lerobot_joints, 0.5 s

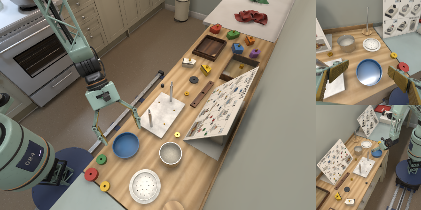R joints -33 41 137 -89 39 -1, 583 105 921, 35 -52 -78, -84 -54 -2, 151. Torso joints 161. Base. Camera 788 -196 1626, -6 55 -83, 100 6 -3
{"j1.pos": -32.8, "j2.pos": 40.5, "j3.pos": 137.5, "j4.pos": -88.7, "j5.pos": 38.6, "j6.pos": -1.3, "grip.pos": 86, "t1.pos": 160.6, "forward.pos": 0.0, "left.pos": 0.0, "turn_left.pos": 0.0}

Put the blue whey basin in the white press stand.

{"j1.pos": -31.8, "j2.pos": 45.1, "j3.pos": 141.3, "j4.pos": -106.2, "j5.pos": 39.2, "j6.pos": 10.0, "grip.pos": 86, "t1.pos": 160.6, "forward.pos": 0.0, "left.pos": 0.0, "turn_left.pos": 0.0}
